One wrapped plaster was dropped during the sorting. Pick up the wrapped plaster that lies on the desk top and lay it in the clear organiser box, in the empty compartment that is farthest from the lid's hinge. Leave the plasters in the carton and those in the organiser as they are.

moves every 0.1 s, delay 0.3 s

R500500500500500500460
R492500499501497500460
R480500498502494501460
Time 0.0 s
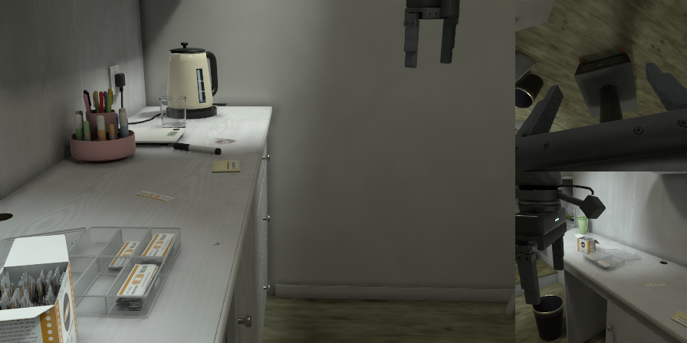C516 R579524518500600500576500565110e629427438

R466501496503489501500
R455502495504486502460
R448503494505484502460
R447505494505483502460
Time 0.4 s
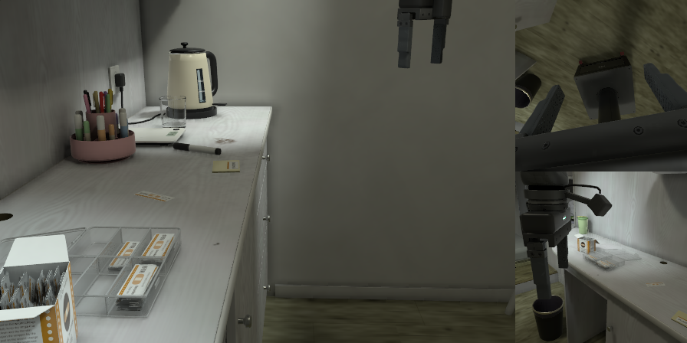C516 R574524517500600502571499570101e628428439

R447506494505483502460
R447507494505483502460
R447509494506483502460
R448510494506483503460
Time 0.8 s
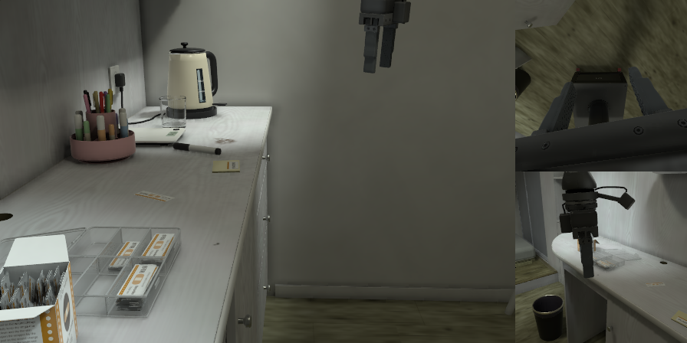C516 R549526515495600509550495587061e618432443

R448511493505482503460
R448511494505483502466
R448513494505483502500
R448514493505483503500
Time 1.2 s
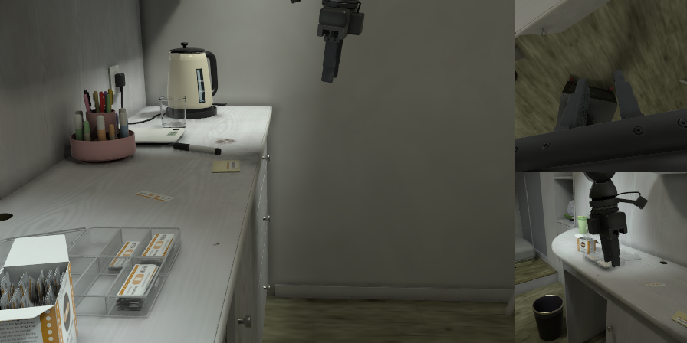C516 R526530512489598515526489596025e608437447

R449515494505483503500
R449516494506483502500
R450518494506483502500
R450519494505483503500
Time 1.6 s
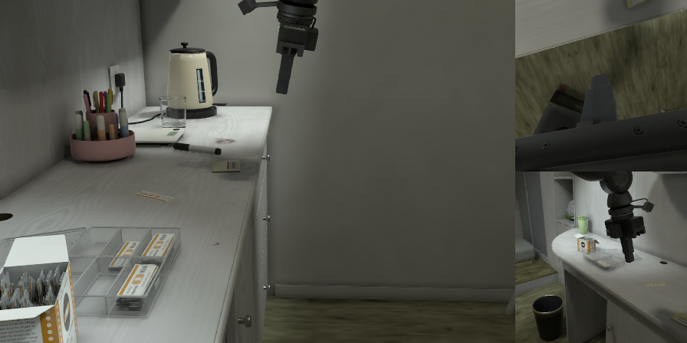C516 R503536509482597518501482598000e596446451

R451520494505483503500
R451521494505483502500
R452523493505483502500
R453525494505483503500
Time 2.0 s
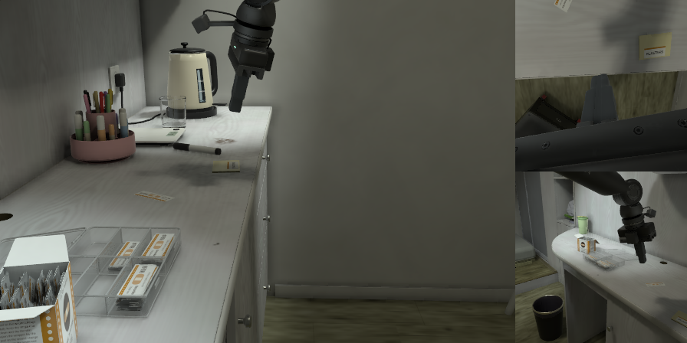C516 R481545507474595520477474594000e584458455

R454527494506483503500
R456530494506483502500
R461529495504486502500
R468527496503490502500
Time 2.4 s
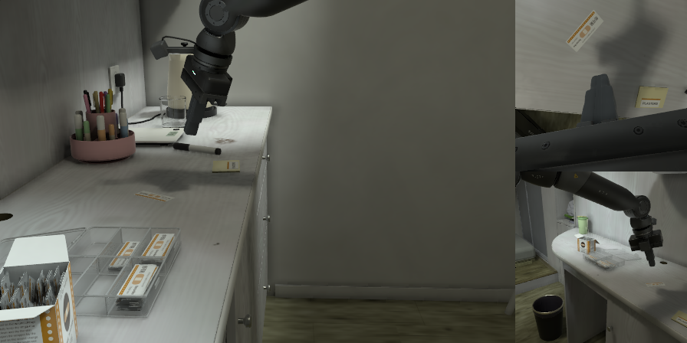C516 R461556504467592519455466582000e571475457

R477523498502494502500
R484519498
R491511500
hold
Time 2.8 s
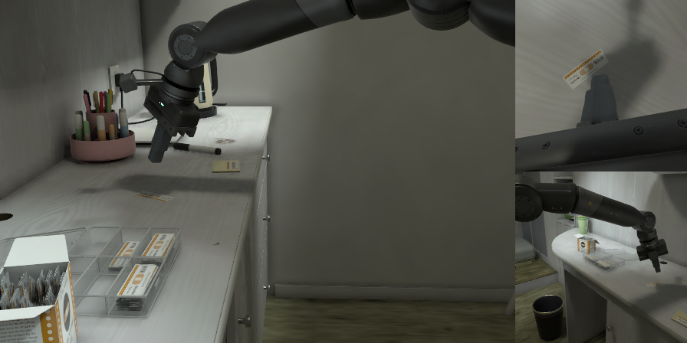C516 R447568502462591518442462572000e561493457

hold
R500502499
R501515498500500499500
R502527496499500498500
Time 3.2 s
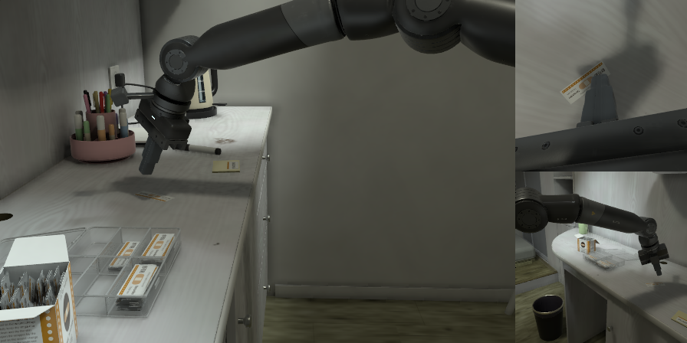C516 R444570502461590518443461572000e560498456

R501525497
R500516499
R500509500
R501506500
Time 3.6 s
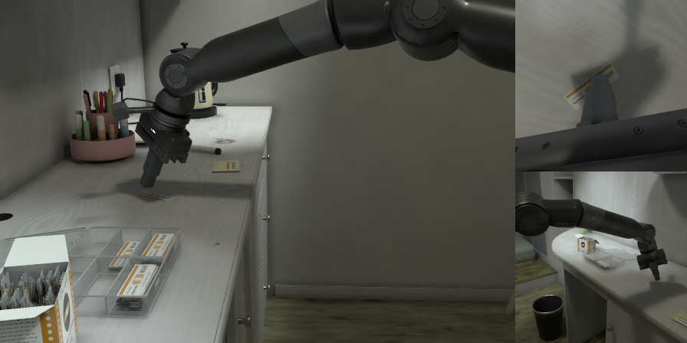C516 R445579500463591517442463572000e558502456

R503505499500500498500
R505505498499500497500
R509505497498500495500
R512505495497500494500
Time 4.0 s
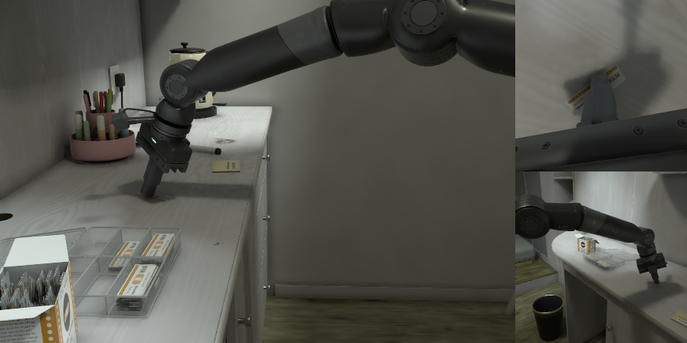C516 R445581500463591517442463572000e558503456

R512505494497500494500
R513505494496500493500
R513505495496500493500
R513505495497500494500
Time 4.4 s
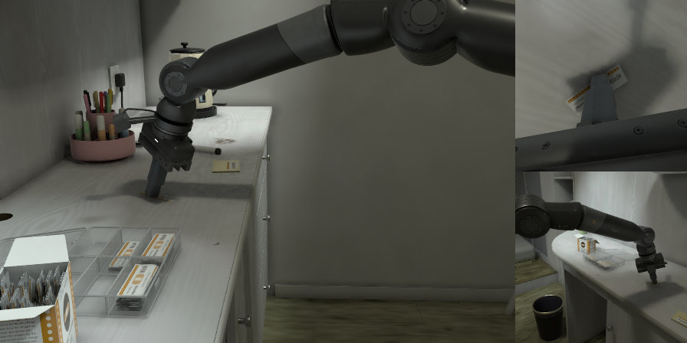C516 R448581499469594515440468573000e558502456

R513505494497500494500
R513505494497500493500
R512505494498500494500
R512505494
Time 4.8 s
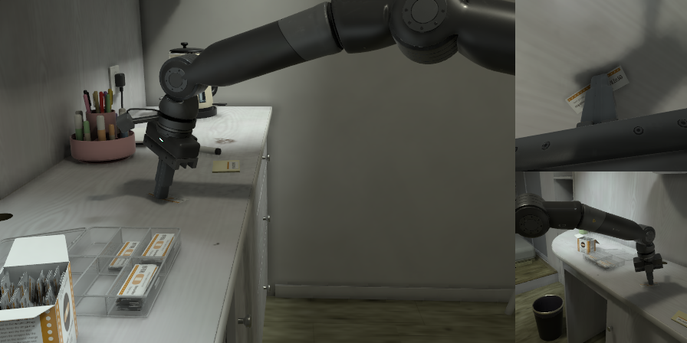C516 R453581497476597511437476574000e559502457

R513505494499500498500
R513505494
R513505494
R513505494
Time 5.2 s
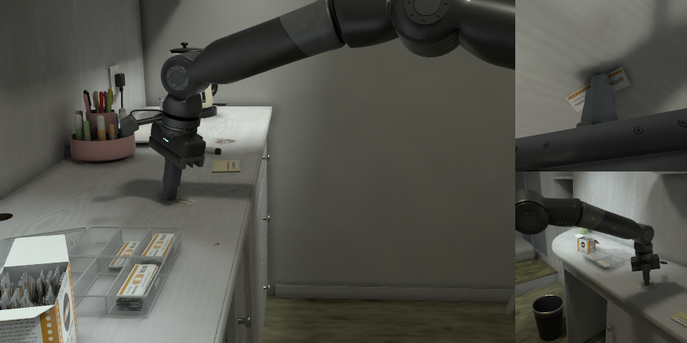C516 R457581495481598510436480575000e560497457

R513505494
R513505494
R512505495
R510504496
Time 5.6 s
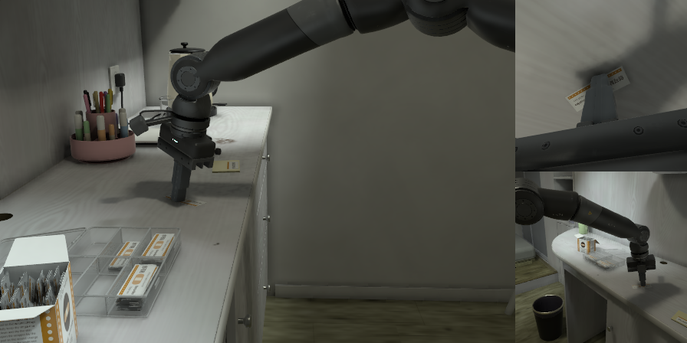C516 R461581493481598509436480575000e563491457

R507499497
R505494498499500498540
R502490499498495495540
R502489499497489492540
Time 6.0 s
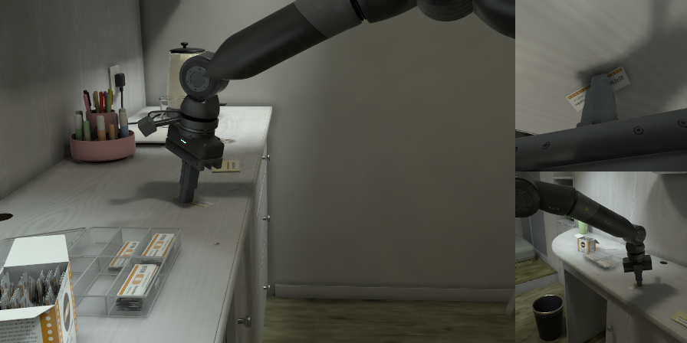C516 R465581491481598509436481575000e565486458

R503491500497486490540
R503491501497487490540
R502492502497488492540
R502494502498490494539
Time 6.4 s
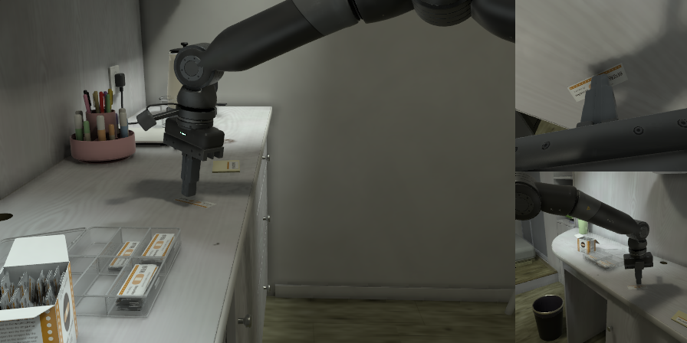C516 R466577491490599504425490566006e563491458

R502497502499494496500
hold
hold
hold
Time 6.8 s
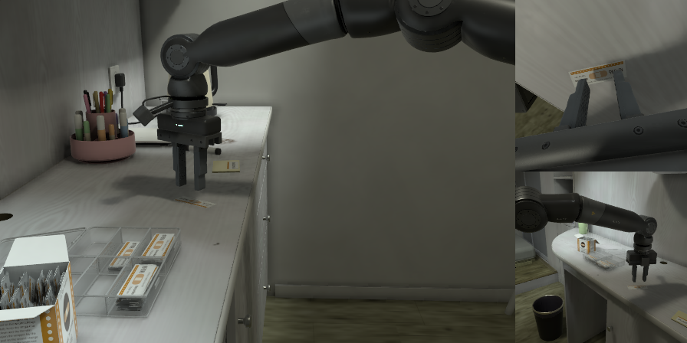C516 R467575492500600500416500555042e560499457

R499508501500504500500
R499515502500506500500
R499517501500504500500
R499513500
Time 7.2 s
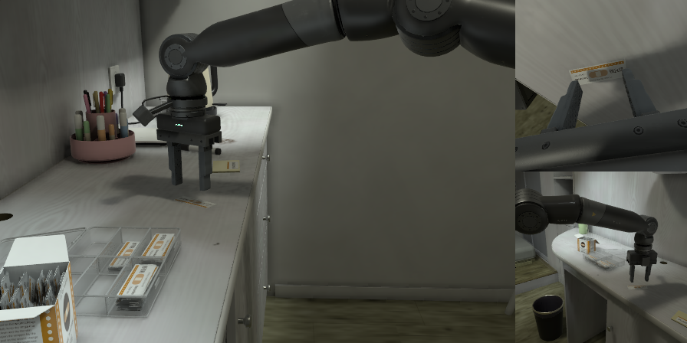C516 R467576492500600500417500556054e560500457

R500510500
R500507500
hold
hold
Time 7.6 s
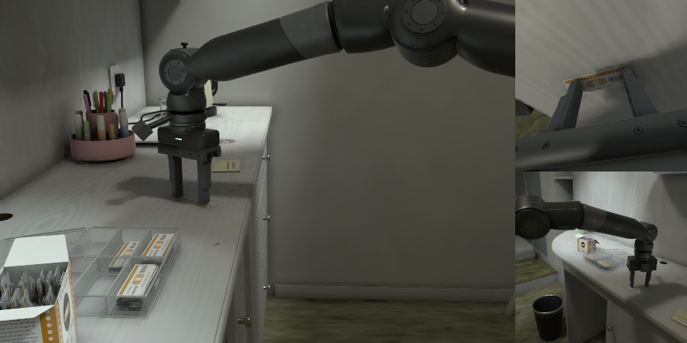C516 R466582492500600500419500559054e559503458

R500505500500500499500
R500506500500500499494
hold
R501506500499500499494
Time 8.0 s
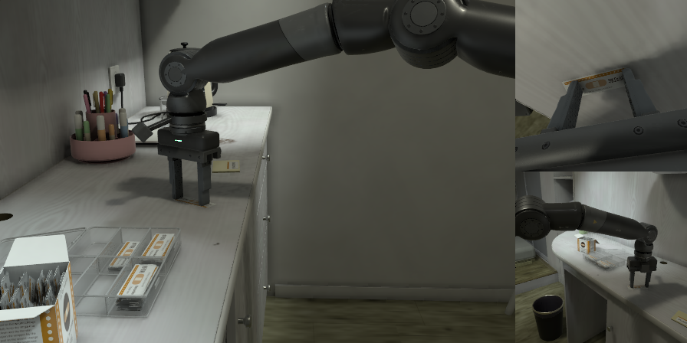C516 R466582492501600500419500559054e558504457

R501506499499500499494
R501506499500500499494
R502506498500500499494
R502506498499500499494
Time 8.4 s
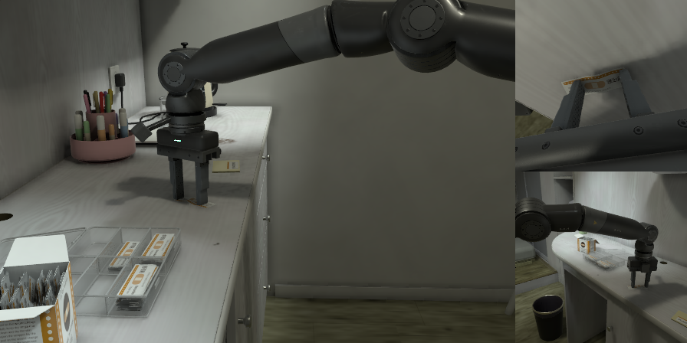C516 R466582493500600500420500559045e558505457

R502506499499500499494
R501506499500500499494
R501506499500500499494
R501506499500500500494
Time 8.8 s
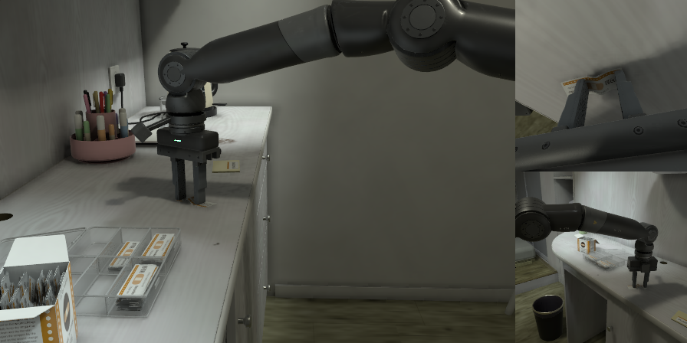C516 R466582492501600500420501559034e558505457

R501507499499500500494
R501507499499500499493
hold
R501506499500500499493
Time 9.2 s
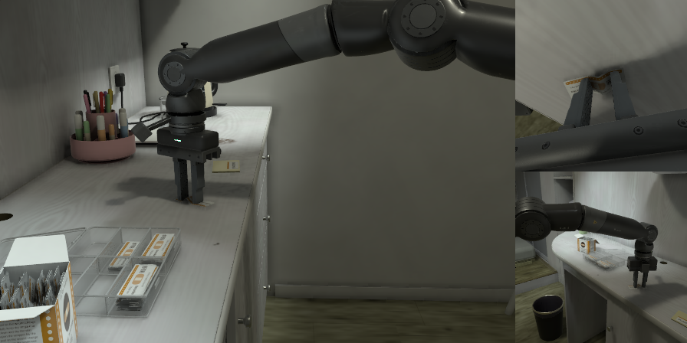C516 R466582492500600500420501559022e558504457

R501503499
R502501498499500499495
R502500499
R501500499500500500497
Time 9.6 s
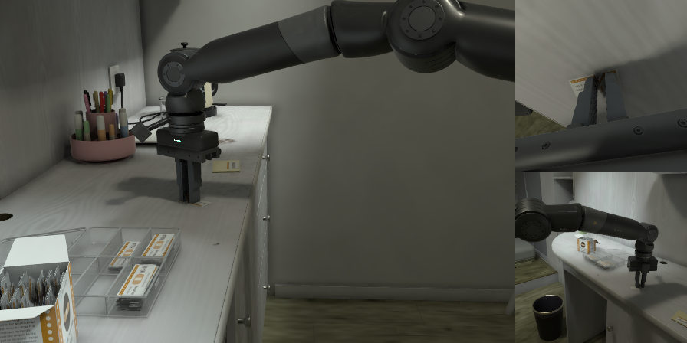C516 R466582493501600500420501560013e558505457

hold
hold
hold
R500500500500500500497
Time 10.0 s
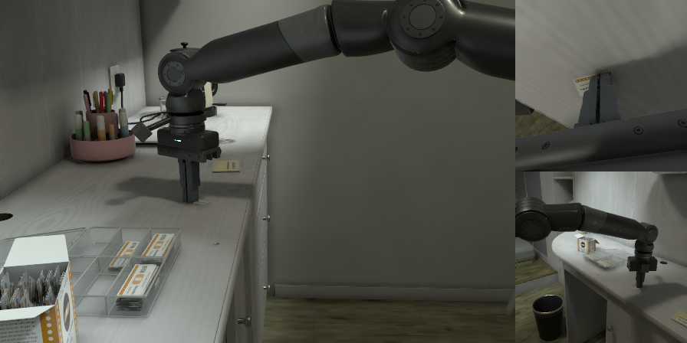C516 R466582492501600500420501560002e558504457

hold
hold
R500491498500500500506
R499481494
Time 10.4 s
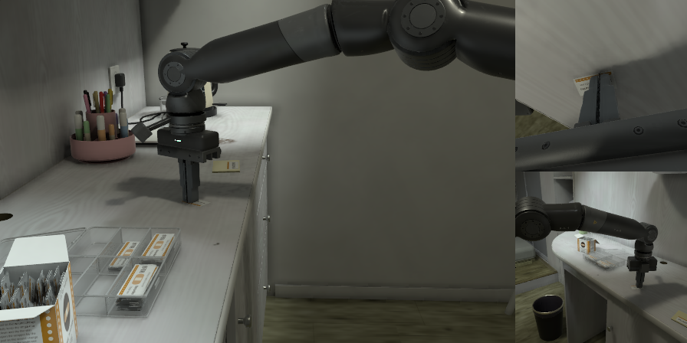C516 R466582492501600500420501560001e558504457

R497472485498504499500
R496469475496510498500
R494470463495514498500
R492474454495516497500
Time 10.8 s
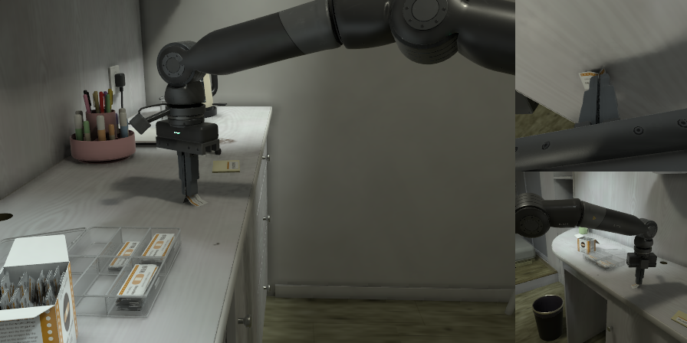C516 R466575489501600499421502561001e558501456

R491480448495516497500
R491485447494517497500
R491488446494517497500
R490493445494517498500
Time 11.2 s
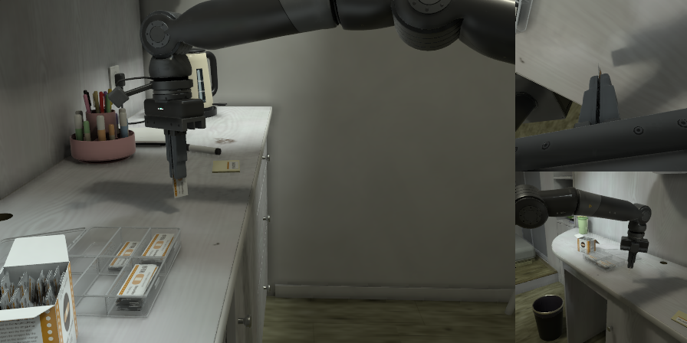C516 R463565473504600492435508575002e557497450

R490495445494516498500
R490496445494516497500
R489499444494517497500
R489501445495517498500
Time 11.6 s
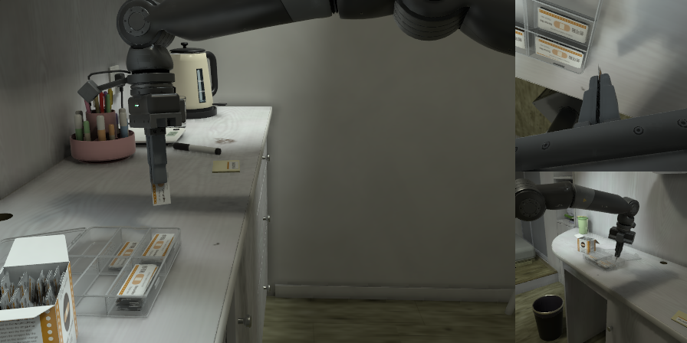C516 R458560447504598482459518589002e554492440

R490502445494517498500
R490504446494516498500
R491505452495514498500
R492505460496512498500
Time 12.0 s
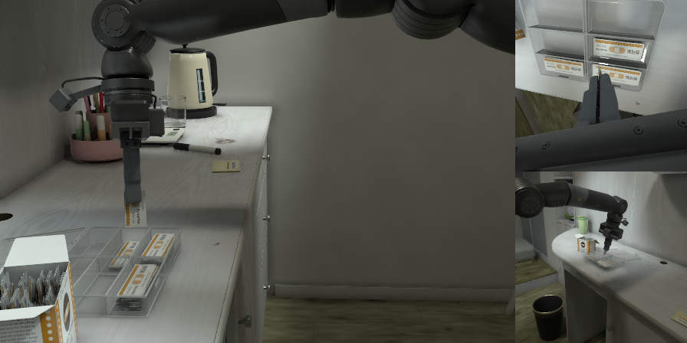C516 R453560423502596473484527595002e552491431

R493504470496510499500
R496504479497507499500
R498501489
hold
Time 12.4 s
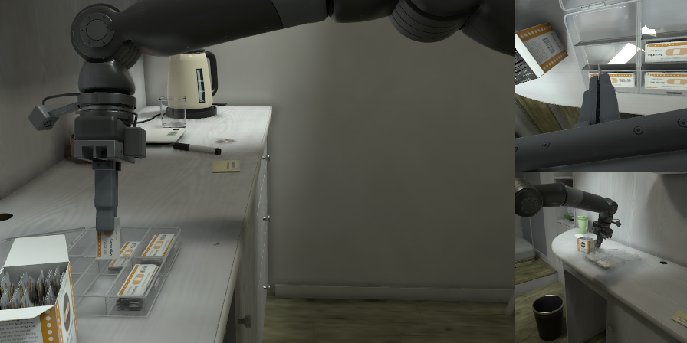C516 R450563405499594467502533594002e550493425

hold
R500500501
R500501501
R497509504500501500500
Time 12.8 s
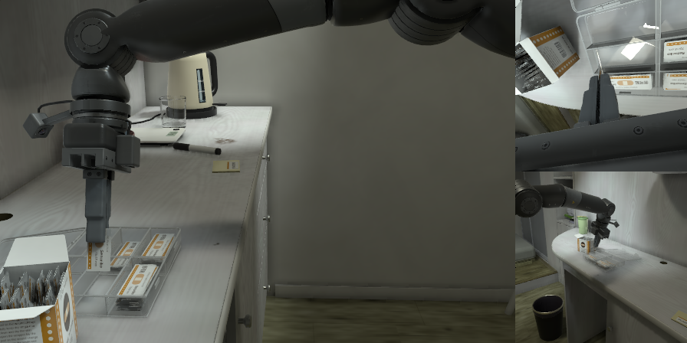C516 R449563402498594466505534594002e550493424

R495518507501502500500
R496523508
R499521508
R500517509
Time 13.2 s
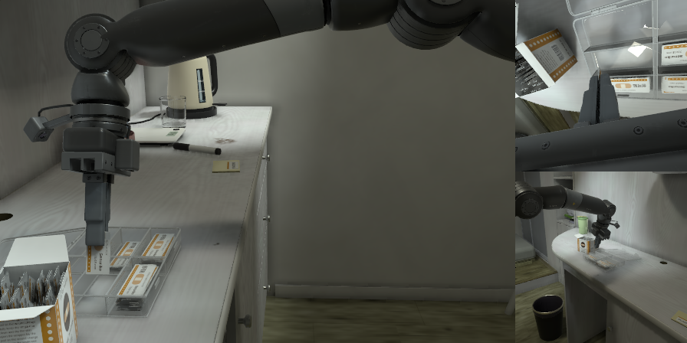C516 R448567404498594466507534594002e549496424

R501511509
R501507509
R501505508
R500503505
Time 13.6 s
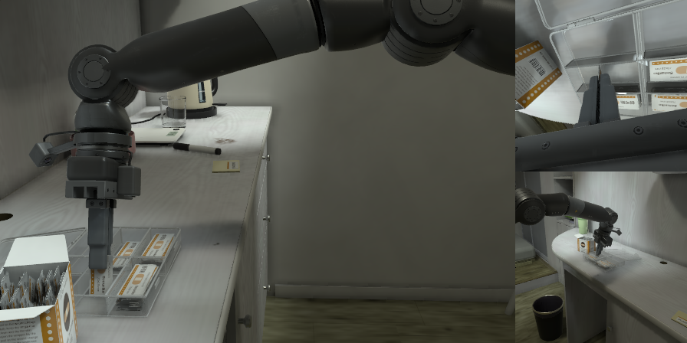C516 R448575407498594466507534594002e548500425

hold
hold
hold
R500499500500500500518
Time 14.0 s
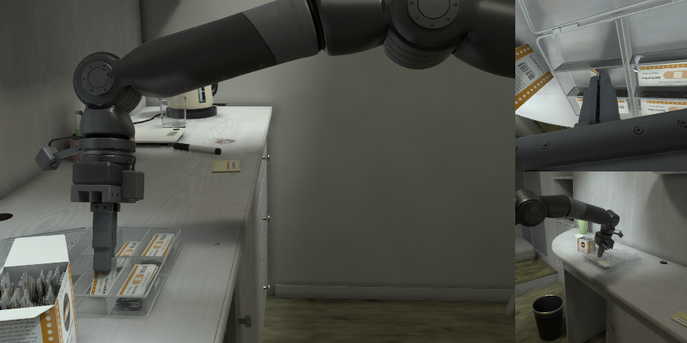C516 R448576410498594466507534594002e548501427

hold
hold
hold
hold
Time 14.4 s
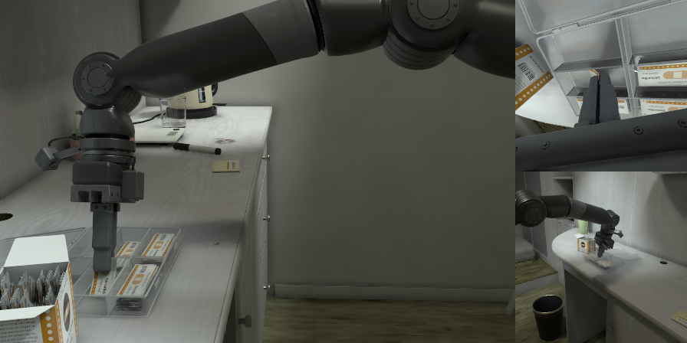C516 R448576410498594466507534594002e548501427

hold
hold
hold
R501497501
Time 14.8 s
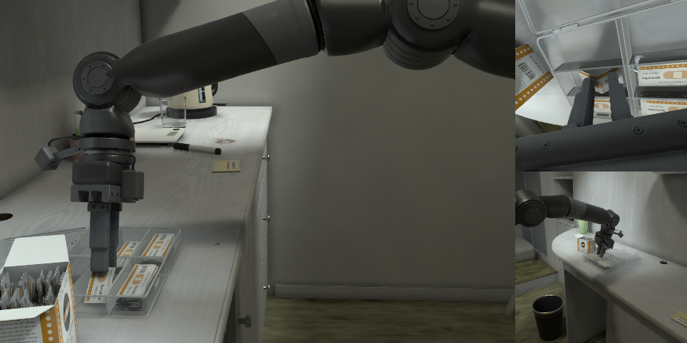C516 R448576410498594466507534594020e548501427

R501491503
R500483506
R500476508
R501468510500500501540
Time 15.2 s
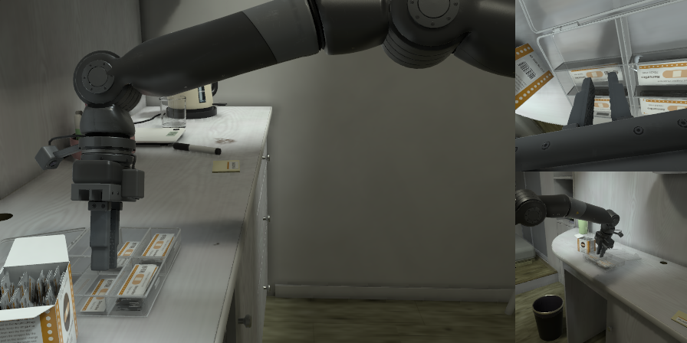C516 R448575410498594466507534594020e548500427

R502461512
R501459511
R501462508
R501473505
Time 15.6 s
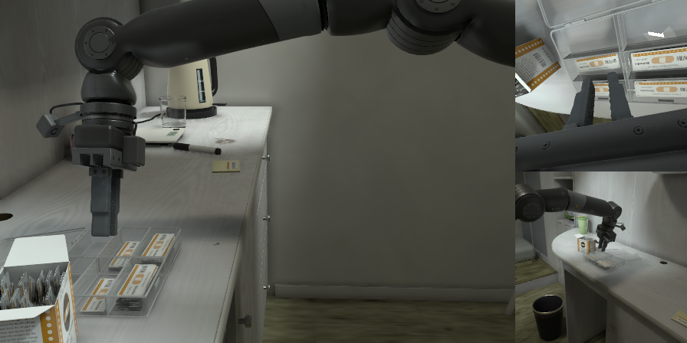C516 R449561414497594466506534594020e550494428

R500487502
R500498500
hold
hold
